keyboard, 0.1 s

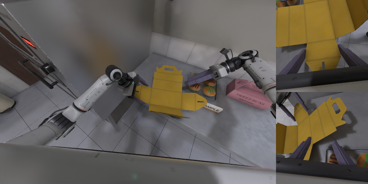R 335 431 410, -73 68 8, 46 39 80, 75. L 43 484 350, 58 80 15, -20 31 -93, 111. Base. Camera 524, 0 80 60, 100 0 0

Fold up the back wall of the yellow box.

R> a8 f12 w5 i1 e1 L> x3
